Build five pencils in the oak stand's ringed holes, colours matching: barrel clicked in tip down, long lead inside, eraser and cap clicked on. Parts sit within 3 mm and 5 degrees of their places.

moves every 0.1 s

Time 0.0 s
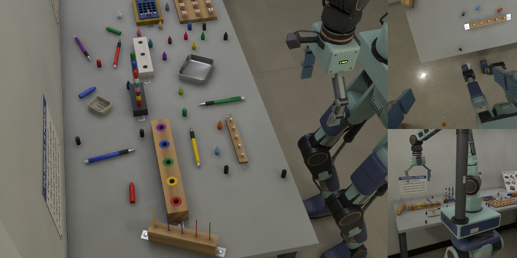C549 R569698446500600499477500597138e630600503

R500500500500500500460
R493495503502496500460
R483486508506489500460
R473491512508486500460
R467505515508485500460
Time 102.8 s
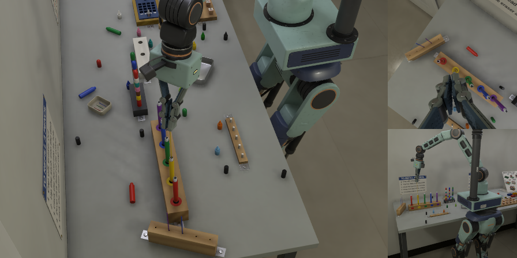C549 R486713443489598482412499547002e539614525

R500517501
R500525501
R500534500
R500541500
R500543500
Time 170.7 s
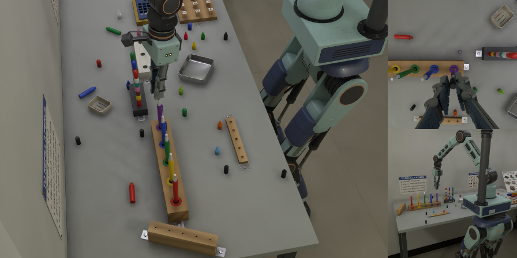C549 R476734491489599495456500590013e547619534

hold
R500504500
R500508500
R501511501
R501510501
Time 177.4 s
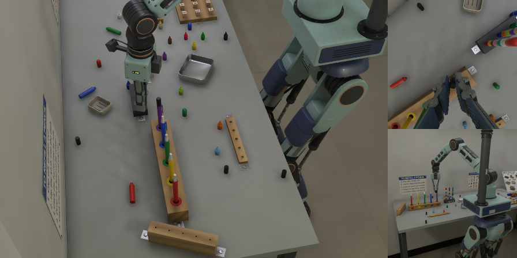C549 R465743490493600499515502599012e538633524

R520460480501491502500
R523465477501491502500
R526478475501491502500
R524491475501492502500
R517505483501495501500
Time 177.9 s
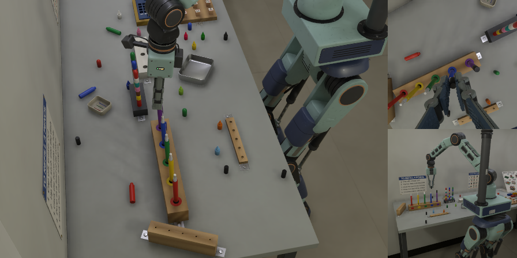C549 R478731477488599500499500600012e551624523

R508513491500497501500
R502512498500498500500
R500504500
hold
hold
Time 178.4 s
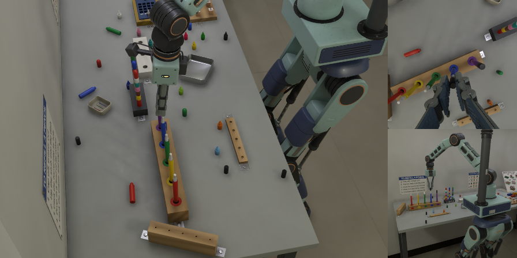C549 R479734476488599500496500600012e551625521

R500504500
R501508500
R502510500
R502510500
R501509500
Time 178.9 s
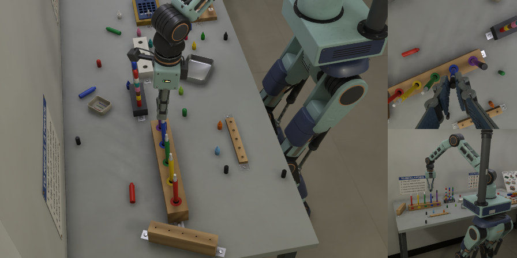C549 R479739476488599500497500600012e550626520

R501507500
R501504500
hold
hold
R497504500500500493500
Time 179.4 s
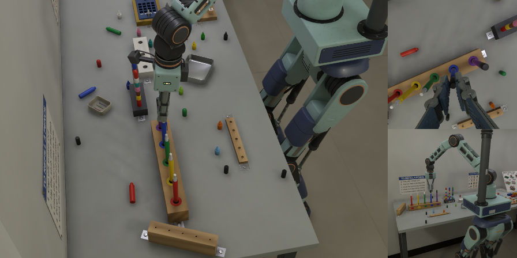C549 R480740476489599500496500600012e550627520

R495508500500500488500
R495511500500500490500
R498509500
R501508500
hold
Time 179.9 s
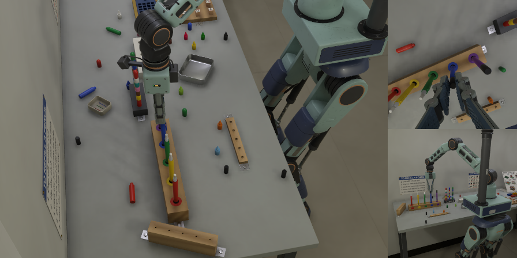C549 R478742476500600500496500600012e542633520

hold
R500504500
R500501500500500500512
R501500500
hold
R500499500
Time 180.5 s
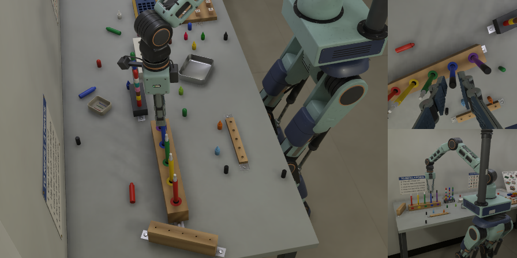C549 R478742476500600500496500600025e543633520

hold
hold
R496487500500499501500
R490477501499498502500
R473486505498495504500
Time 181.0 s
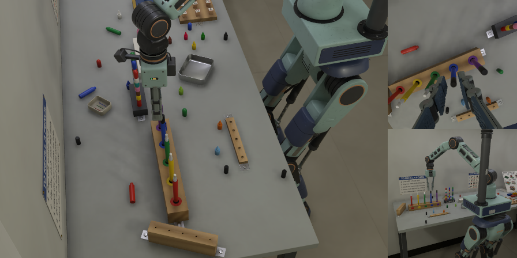C549 R475736476498600499494501600025e543631521

R457504508497493506500
R450516508497492508500
R452520508497491509500
R452521508497491509500
R452523508497492509500
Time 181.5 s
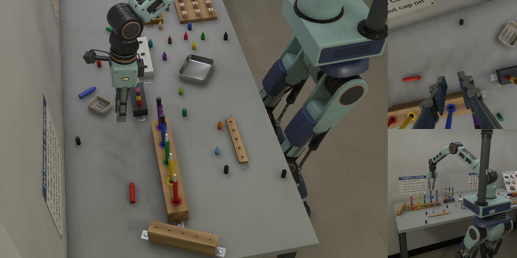C549 R448745481484598493478504597025e532641524

R452525508497491510500
R453525508497491510500
R453527508497491510500
R455529507498492510500
R461528506498493509500
